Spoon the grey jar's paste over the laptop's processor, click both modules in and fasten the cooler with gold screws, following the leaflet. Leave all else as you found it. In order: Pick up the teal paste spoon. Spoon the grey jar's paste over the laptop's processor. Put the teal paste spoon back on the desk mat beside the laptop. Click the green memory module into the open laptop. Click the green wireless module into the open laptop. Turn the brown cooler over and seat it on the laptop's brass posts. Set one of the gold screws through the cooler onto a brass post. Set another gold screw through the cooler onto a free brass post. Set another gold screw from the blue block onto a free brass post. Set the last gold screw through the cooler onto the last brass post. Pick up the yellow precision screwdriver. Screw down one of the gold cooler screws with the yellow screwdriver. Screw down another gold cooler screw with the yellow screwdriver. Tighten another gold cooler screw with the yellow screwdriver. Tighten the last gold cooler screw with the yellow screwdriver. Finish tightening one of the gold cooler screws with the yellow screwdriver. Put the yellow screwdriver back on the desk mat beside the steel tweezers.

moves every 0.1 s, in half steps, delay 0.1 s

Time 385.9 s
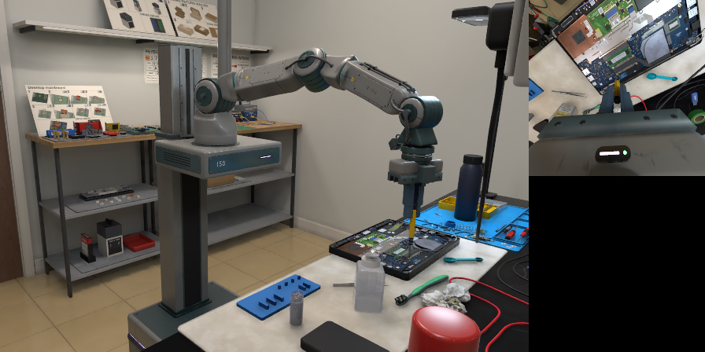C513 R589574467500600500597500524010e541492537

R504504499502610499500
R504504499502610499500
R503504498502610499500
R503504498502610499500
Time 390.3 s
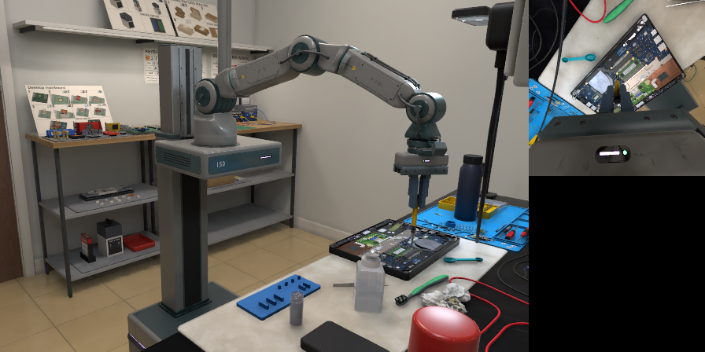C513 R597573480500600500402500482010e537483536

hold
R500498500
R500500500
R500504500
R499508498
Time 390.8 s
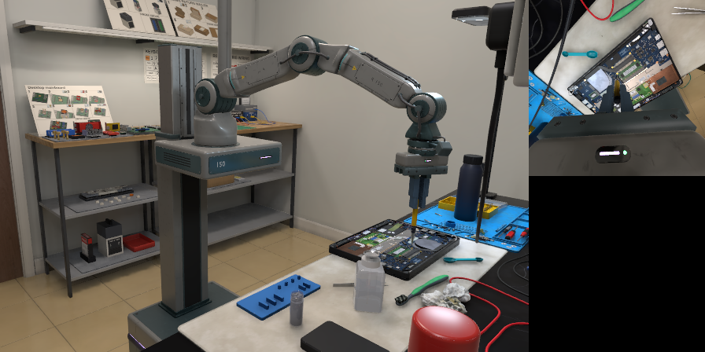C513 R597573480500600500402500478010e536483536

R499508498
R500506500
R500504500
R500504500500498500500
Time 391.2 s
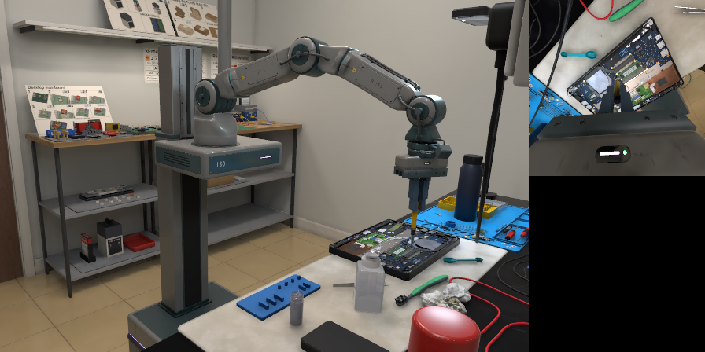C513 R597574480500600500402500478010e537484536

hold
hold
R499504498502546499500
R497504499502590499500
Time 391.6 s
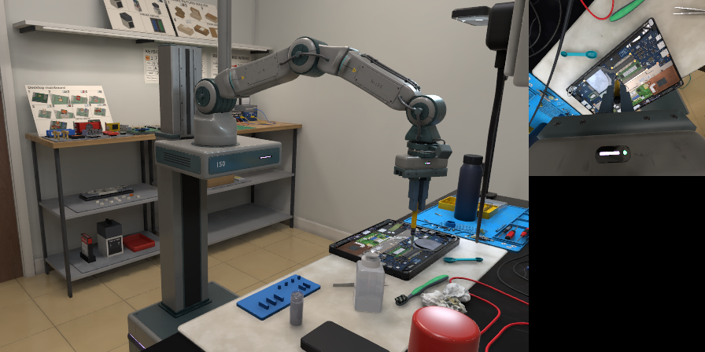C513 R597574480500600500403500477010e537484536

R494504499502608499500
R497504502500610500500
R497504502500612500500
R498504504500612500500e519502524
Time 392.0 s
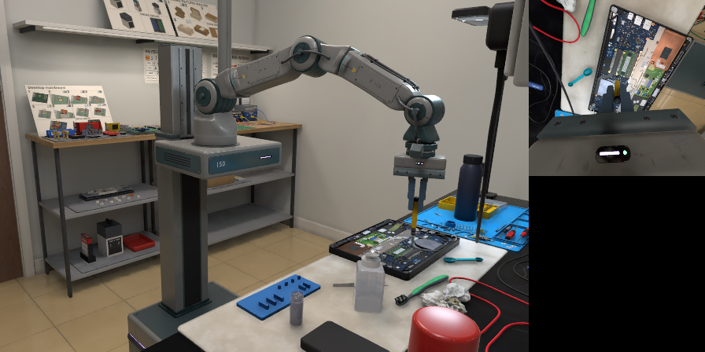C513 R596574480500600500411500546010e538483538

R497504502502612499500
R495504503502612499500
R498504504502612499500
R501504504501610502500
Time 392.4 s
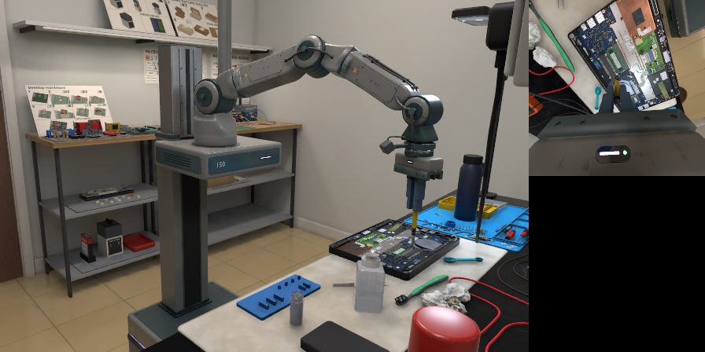C513 R595574480501600500472500596010e541483542

R501504504501610502500e520514522
R499504503503612501500
R501504504502612499500
R501504504502612499500
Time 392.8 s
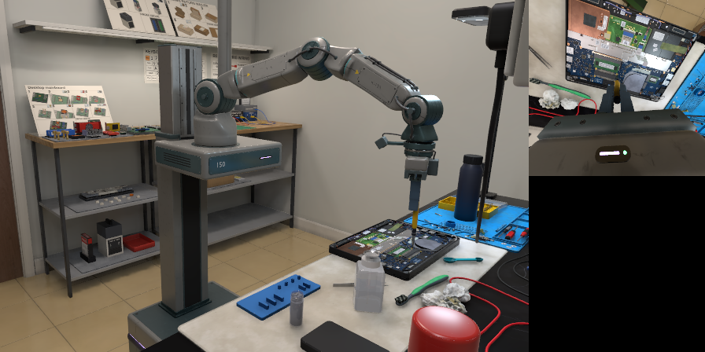C513 R596574481500600500550500587010e544484546

R501504502503612501500
R504504502503612501500
R503504501503610501500e517522518
R502504503500610500500
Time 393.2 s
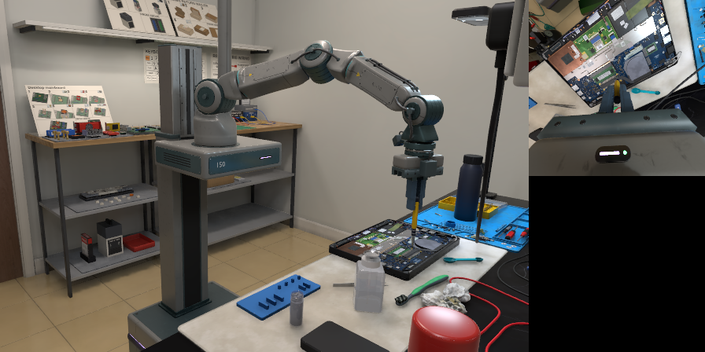C513 R596574482500600500597500524010e546486549

R506504501501612502500
R504506499503612501500
R502506499502612499500
R502506499502612499500
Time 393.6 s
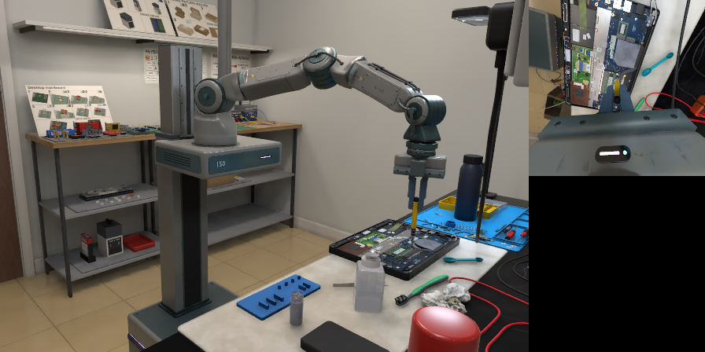C513 R597574482500600500584500447010e549490551

R501506497502612499500
R501506497502612499500
R501506497502612499500e509522506
R499504496503604501500
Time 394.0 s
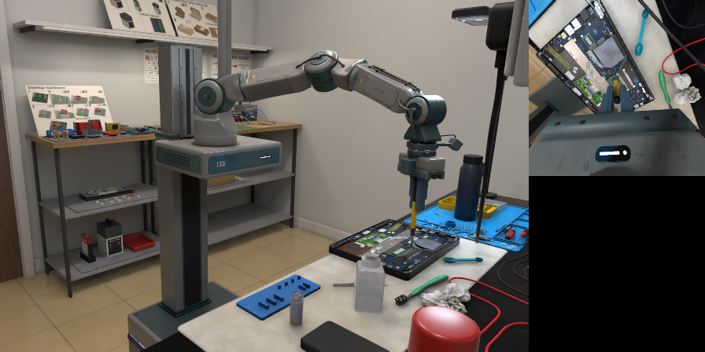C513 R597574481501600499520499402010e550492552

R501502497501566502500
R498498501500526500500
R498494501
R500492500500492500500
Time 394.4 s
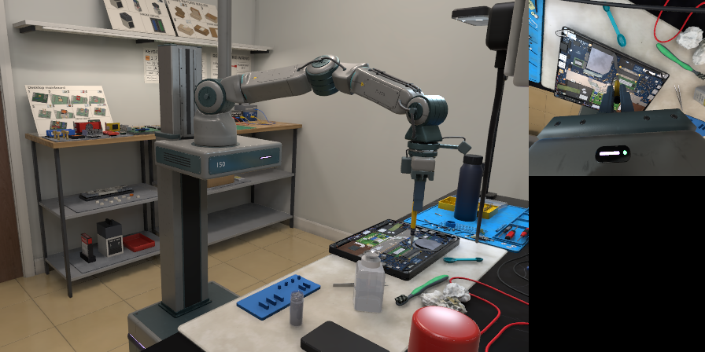C513 R597574481500600500471500404010e551495553

R500494500500456500500
R499498503498416501500
R499498506498394501500
R499500506498390501500e498490497
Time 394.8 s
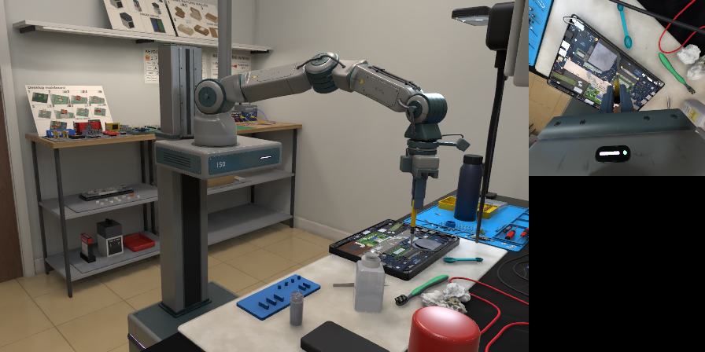C513 R597573481500600499501499400010e550493553

R498500504498390501500
R498500504499390503500
R498498501499390503500
R496498498500390500500
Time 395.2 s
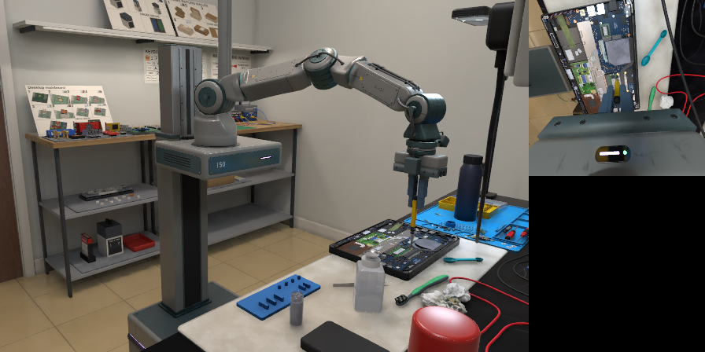C513 R597573482500600500573500432010e549490552

R496500501500390500500e492486496
R494500502498390501500
R496500501498390501500
R496498498498392501500
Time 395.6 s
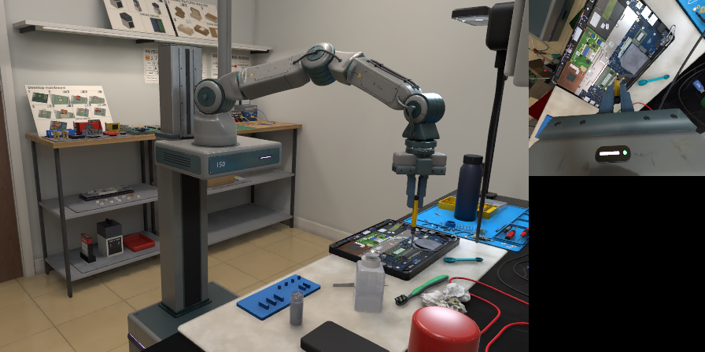C513 R596573482500600500600500505010e547487550

R496498498498392501500
R498498497498390501500
R498500497498390501500e488492486
R498500497498390501500
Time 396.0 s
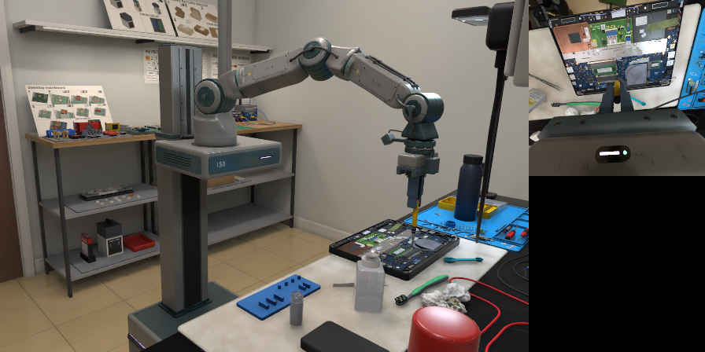C513 R596573482500600500566500575010e544484547

R498500497498390501500
R499498496498390501500
R501498494498390501500e489498484
R502500496498390501500
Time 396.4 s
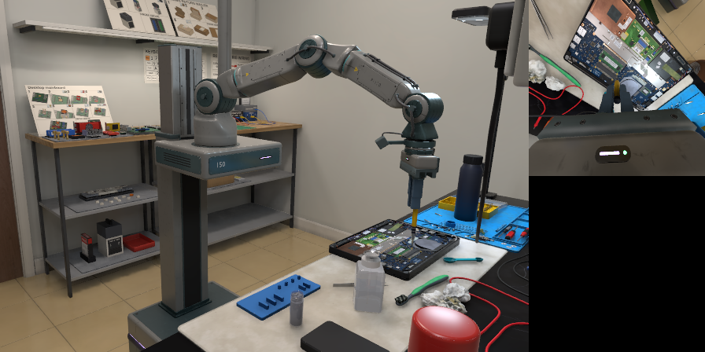C513 R595573481500600499491501600010e541482543

R503500498498390501500
R503498498498390501500
R502498496500390500500
R502500496500390500500e490502485
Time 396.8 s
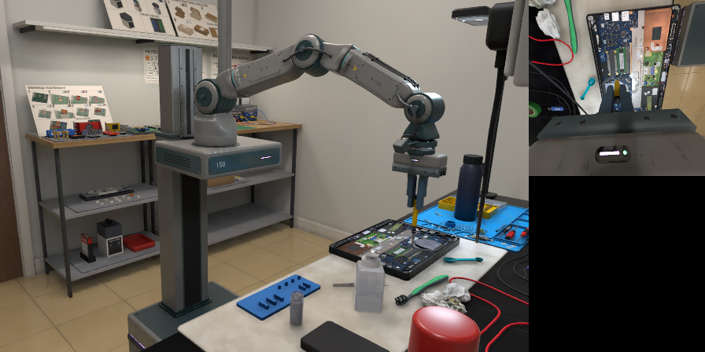C513 R596573480500600499422500562010e539482540

R504502499498390501500
R506500501498398501500
R503500501500436500500
R500500500500476500500
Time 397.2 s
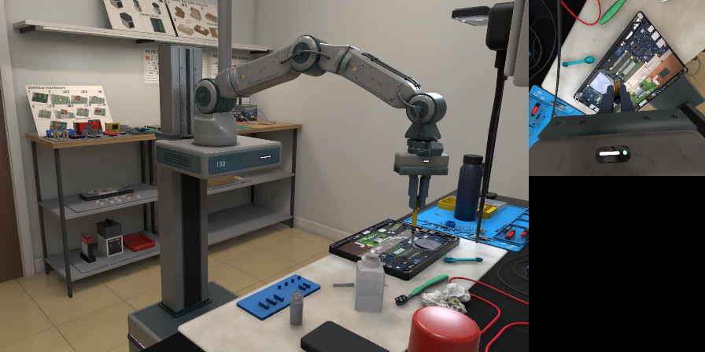C513 R597573480500600500401500489010e537483537

hold
hold
R499502498500500500500
R499506498
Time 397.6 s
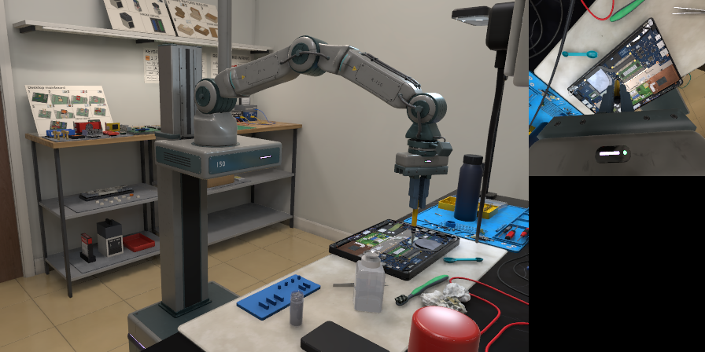C513 R597573480500600500402500478010e537483536

R500508500
R500506500
hold
R500502500
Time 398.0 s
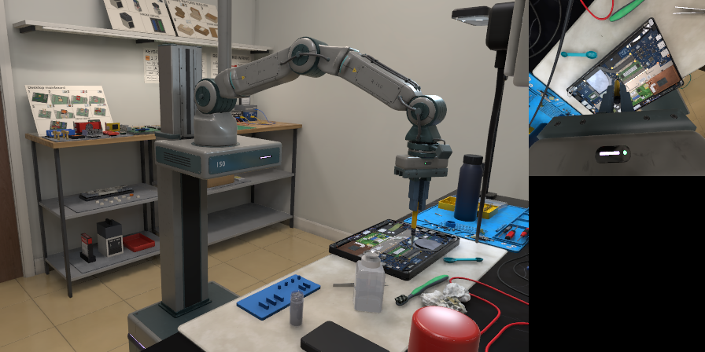C513 R597574480500600500402500478010e537484536

hold
hold
R498502501500544500500
R494502499502588499500
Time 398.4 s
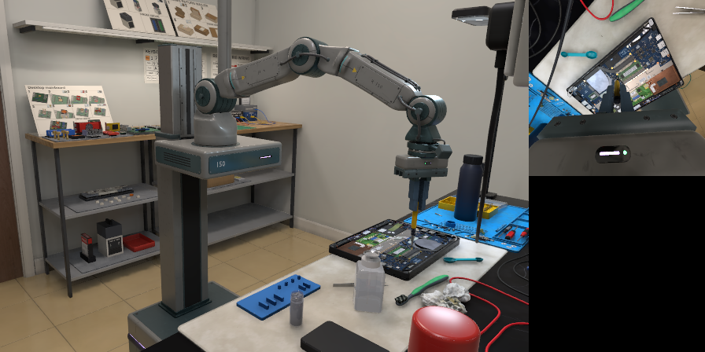C513 R597574480500600500402500481010e537484536

R496502501502608499500
R494502502502610499500
R496502505500612500500
R497502502503612501500e516506520
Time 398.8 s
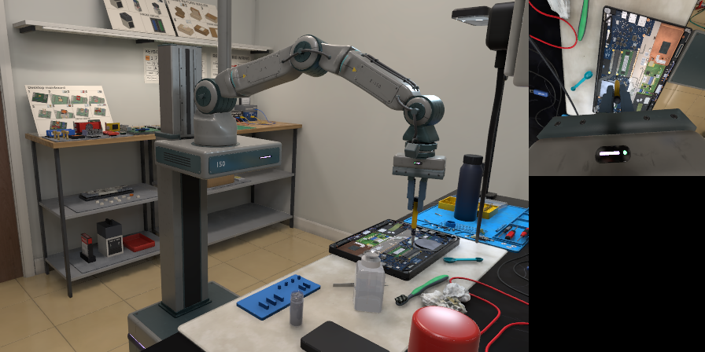C513 R596574480501600500417501556010e538483538

R497502502503610501500
R498502501503608501500
R499502506500610500500
R499504506500610500500
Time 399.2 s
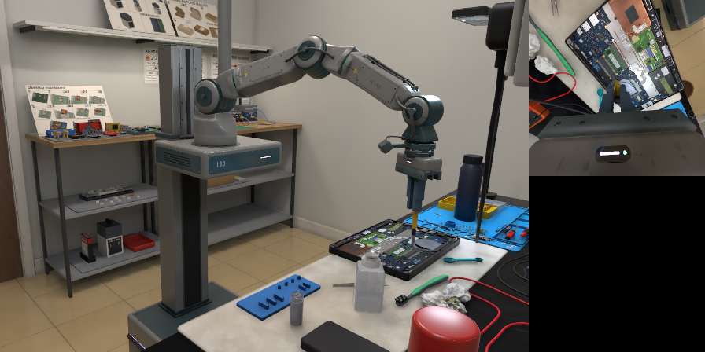C513 R595574480500600500483500598010e541483542

R499504506500610500500
R499502503503610501500e516514520
R502504503503610501500
R502504503503610501500
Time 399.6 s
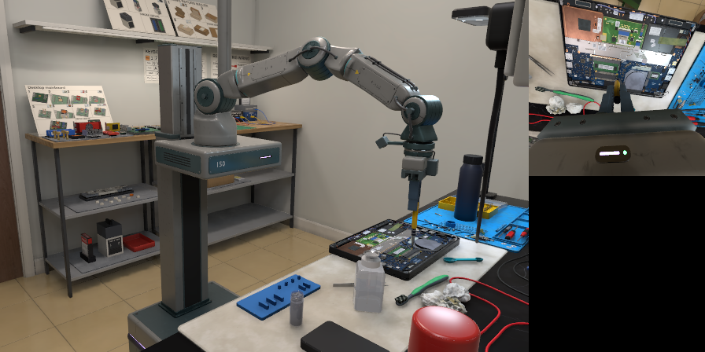C513 R595574481500600500559500581010e544484546

R502504503502610499500
R504504502502610499500
R504504502502610499500
R503504501502610499500e513518515
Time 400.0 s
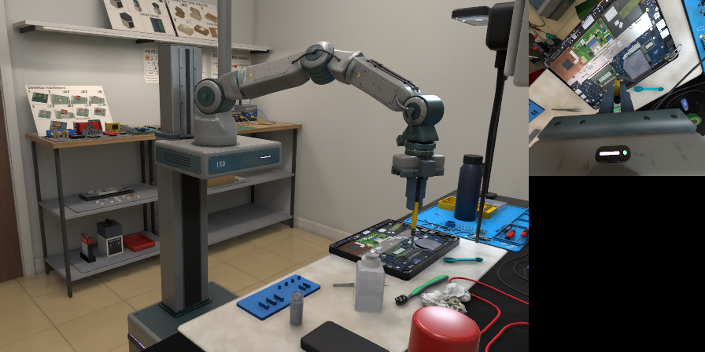C513 R596574482500600500599500513010e547487549

R503504501502610499500
R502504499502608499500
R502504496503608501500
R502504496503610501500
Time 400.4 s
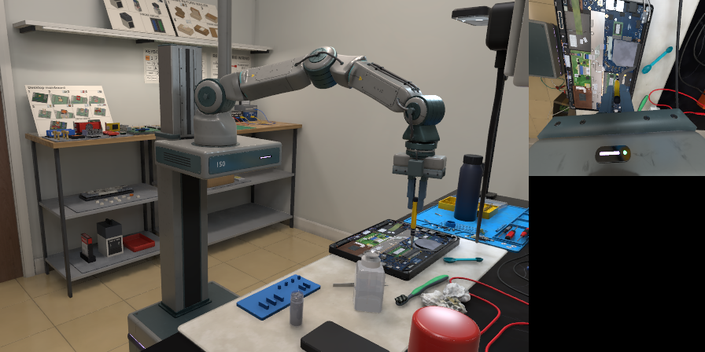C513 R597574482501600500579499438010e549490552

R503504498501610502500
R501504497500610500500e510520508
R499504496502610499500
R498504497502604499500
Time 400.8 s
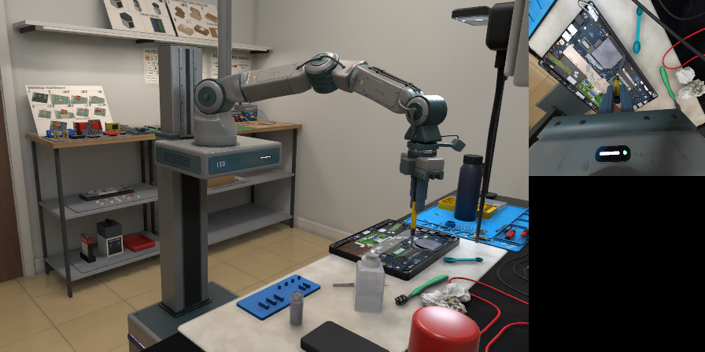C513 R598574481500600500510500400010e550493553

R501500497501566502500
R500498500
R497494499500504500500
R497492499500494500500
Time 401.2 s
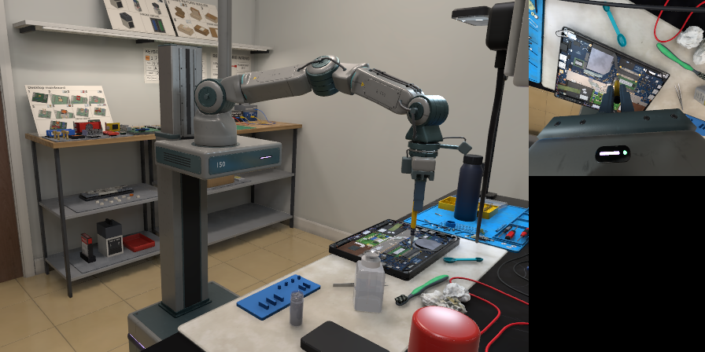C513 R598574481500600500471500404010e550495553

R500492500500456500500
R502498503498414501500
R501500504498394501500e497488502
R497500507498390501500
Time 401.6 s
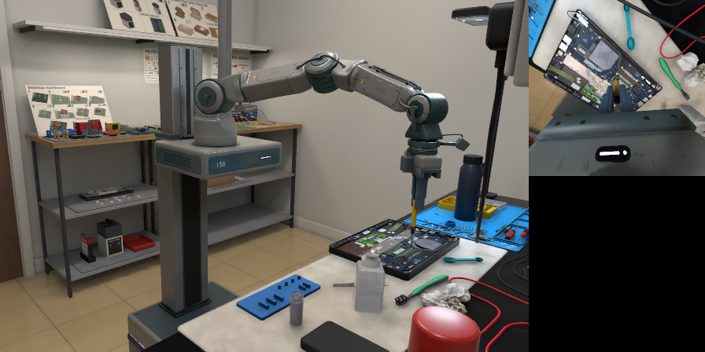C513 R598573481500600500511500401010e550493552

R497498502500390500500
R497498502500390500500
R495500503498390501500e497488495
R497500502498390501500
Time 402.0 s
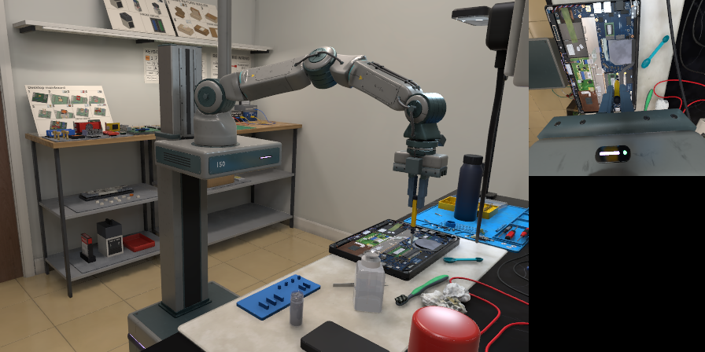C513 R597573482500600500579500439010e549490551

R497500502498390501500
R494498499498390501500
R494498499498390501500
R494500499498390501500e493490493
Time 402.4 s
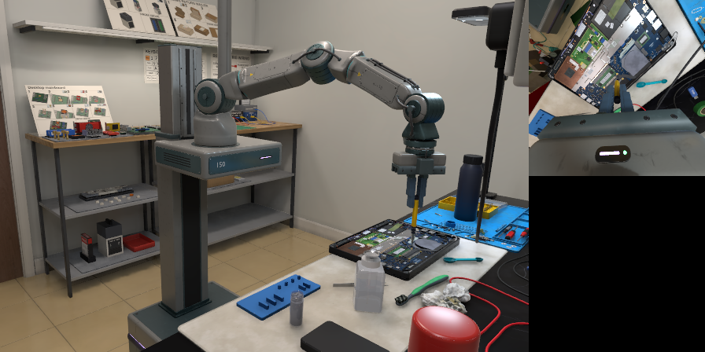C513 R596573482500600500599500515010e547486550

R496500498498390501500
R498498497498390501500
R498498497498390501500
R498500497498390501500
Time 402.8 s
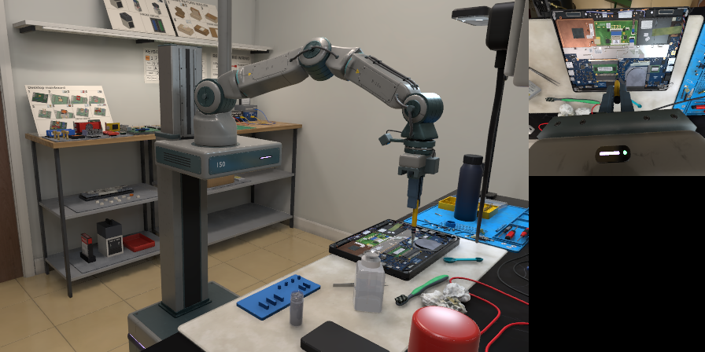C513 R595573481500600500557500582010e545484548

R499500496498390501500
R501498494498390501500
R501498494498392501500
R502498496498392501500e491500487
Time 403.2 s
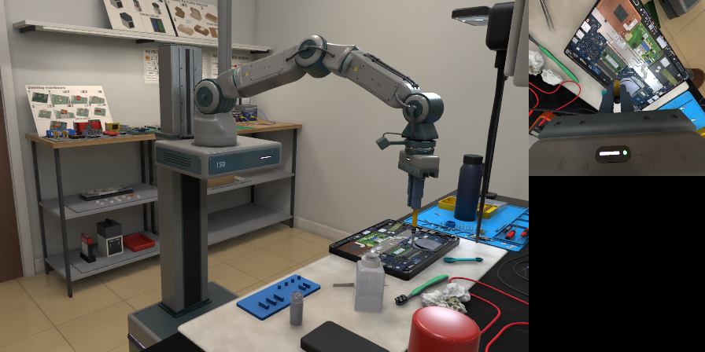C513 R595573481500600500481500598010e542482543

R503500498498390501500
R503500498498390501500
R502500496498390501500
R502500496500390500500
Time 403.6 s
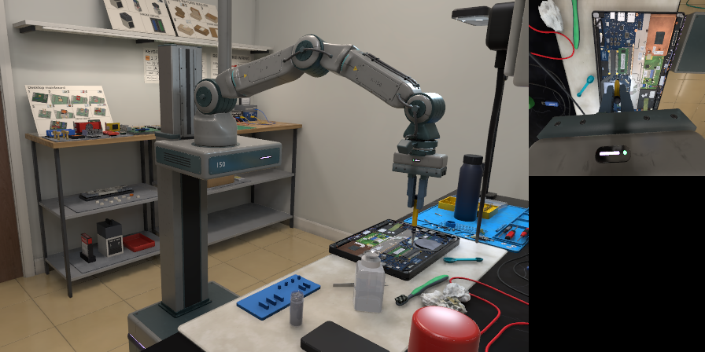C513 R596573480500600500416500554010e539483540

R503500498500390500500
R504500502497398499500
R502500503497434499500
R499498503e504498502
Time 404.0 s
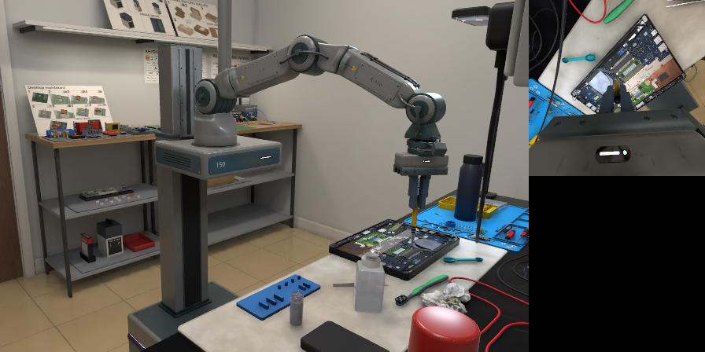C513 R597573480500600499402500482010e536483536

hold
R501500502500500500500
hold
hold
R500504500
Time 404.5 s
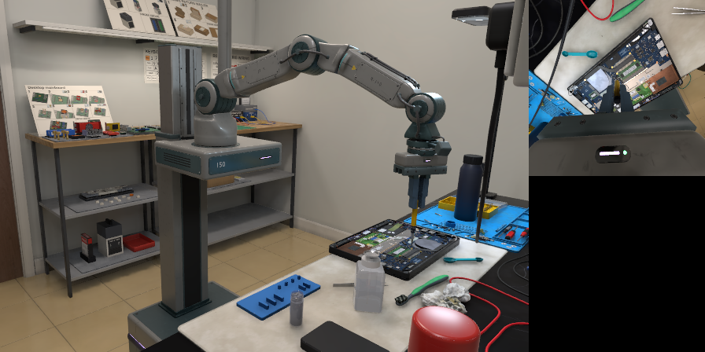C513 R597573480500600499402500478010e537482537

R499506498
R499508498
R500508500
hold
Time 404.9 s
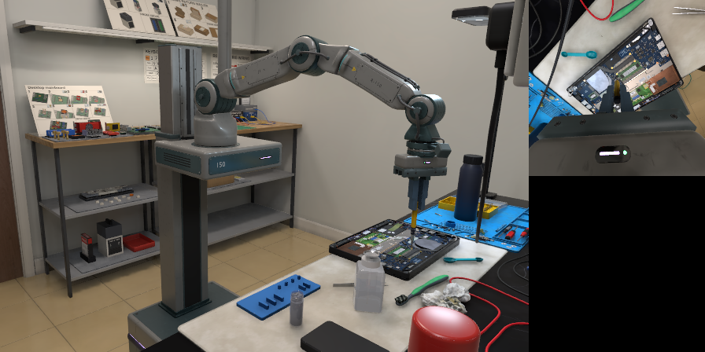C513 R597574480500600499402500478010e537483536

hold
hold
R499502498502544499500
R497504499502588499500
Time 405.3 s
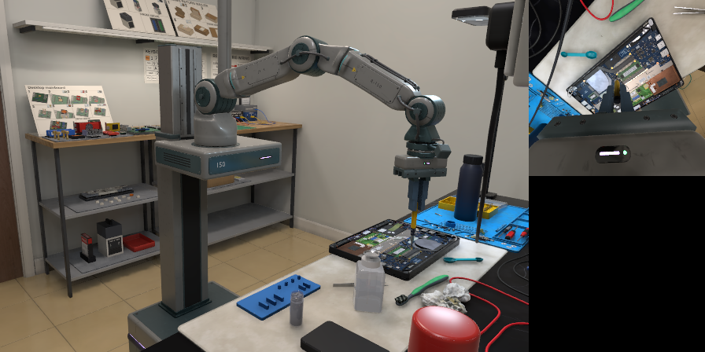C513 R597574480500600499402500478010e537483536

R496504501502608499500
R496504501502610499500
R496504501502612499500
R498504501503612501500
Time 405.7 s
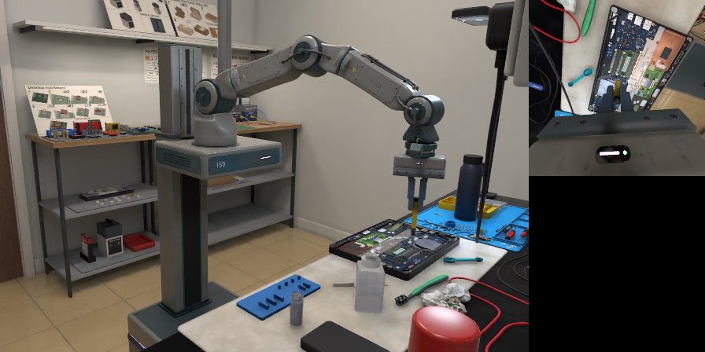C513 R596574480500600500411500546010e538483539

R499504503501612502500e519508524
R498504504500612500500
R498504504500610500500
R498504504502610499500
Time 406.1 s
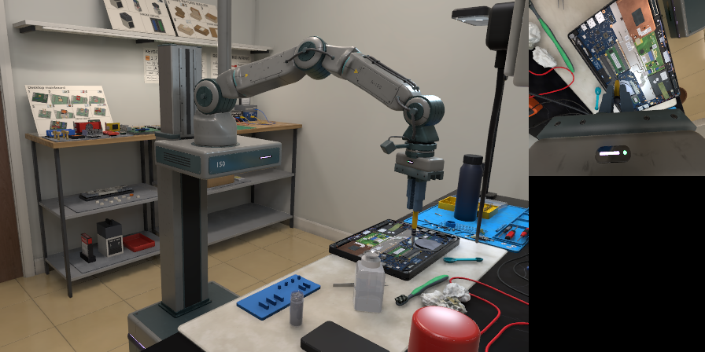C513 R596574480500600500473500596010e542484543

R499504503502612499500
R499504503502612499500e518510522
R501504504502612499500
R504504502501610502500
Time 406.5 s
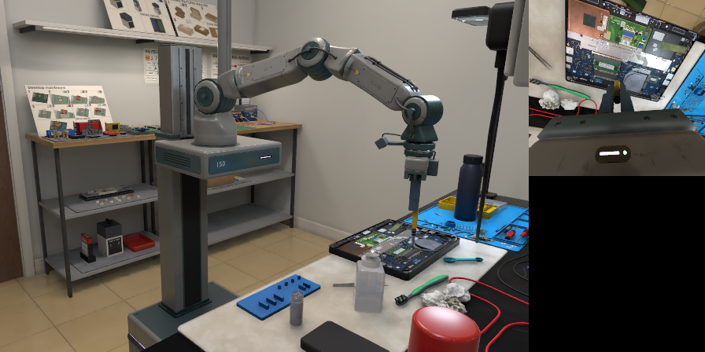C513 R595574481500600500550500586010e544485546

R504504502501610502500
R501504502502612499500
R503504501502612499500
R503504501502612499500
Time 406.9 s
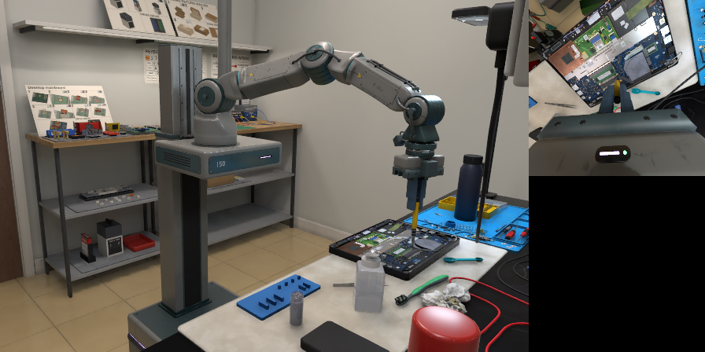C513 R596574482500600500597500524010e547487549

R504504502500610500500e515518514
R503504501500610500500
R503504498503612501500
R505504497503612501500
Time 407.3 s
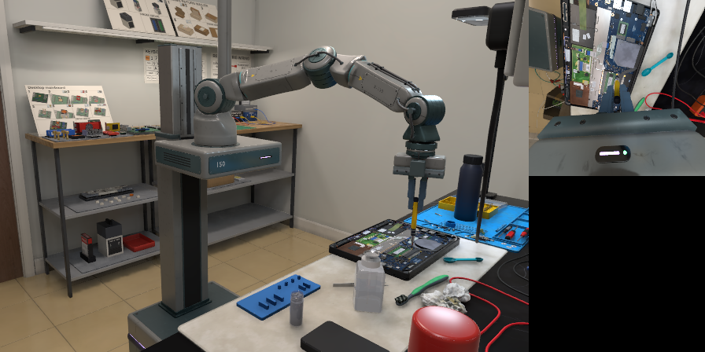C513 R597574482500600499585499447010e549490552

R501504497502612499500e511522505
R499504496502610499500
R499504496502610499500
R498504497502604499500
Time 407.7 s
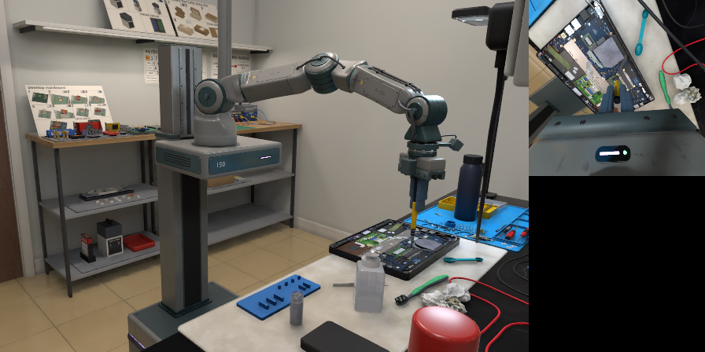C513 R598574481500600500520500402010e550494552

R499502498500568500500
R500498500
R500496500
R500492500500492500500
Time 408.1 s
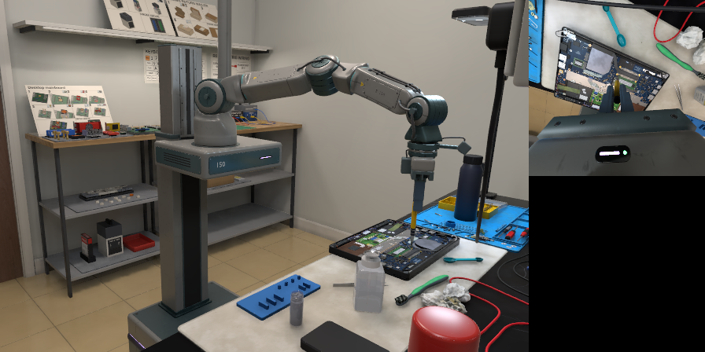C513 R598574480500600500471500404010e550495553

R500494500500456500500
R501498504498416501500e500492500
R499500506498394501500
R497498507498390501500
